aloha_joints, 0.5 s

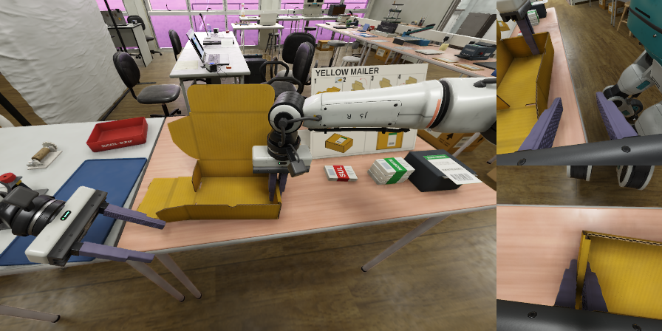R joints 102 22 -107 95 -81 77 -111, 460 -76 822, 1 -1 -100, -1 100 -1, 9. L joints 59 92 -78 122 -38 54 -88, 316 204 858, 1 -84 -54, -100 -1 0, 60. Torso joints 267. Base. Head 0 44. Camera 152 0 1240, 72 0 -70, 0 -100 0
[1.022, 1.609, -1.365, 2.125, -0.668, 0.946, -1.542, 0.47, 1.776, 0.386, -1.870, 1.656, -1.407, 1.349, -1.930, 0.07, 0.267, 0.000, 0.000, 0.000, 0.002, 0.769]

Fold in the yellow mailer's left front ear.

[1.115, 1.280, -1.392, 1.909, -0.807, 0.921, -1.365, 0.47, 1.776, 0.379, -1.874, 1.654, -1.410, 1.353, -1.926, 0.00, 0.268, 0.000, 0.000, 0.000, 0.002, 0.770]
